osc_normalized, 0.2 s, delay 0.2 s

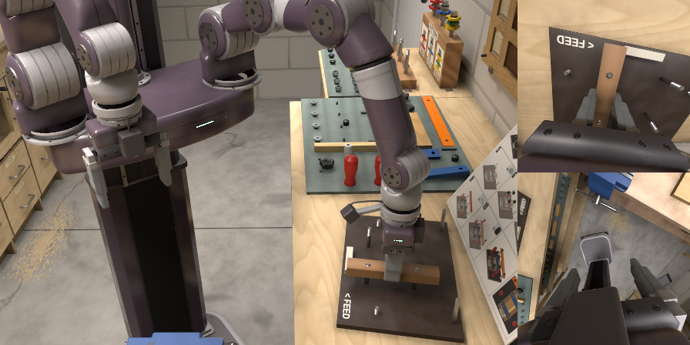R 322 -139 1162, 0 0 -100, 0 -100 0, 94. L 509 261 918, 0 0 -100, -72 69 0, 29. Base. Camera 1030 -325 1630, -73 43 -54, 53 85 -4

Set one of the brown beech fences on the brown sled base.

[0.000, 0.000, 0.000, 0.000, 0.000, 0.000, -1.00, 0.000, -0.001, -0.039, 0.000, 0.000, 0.000, 0.59, 0.000, 0.000, 0.000]
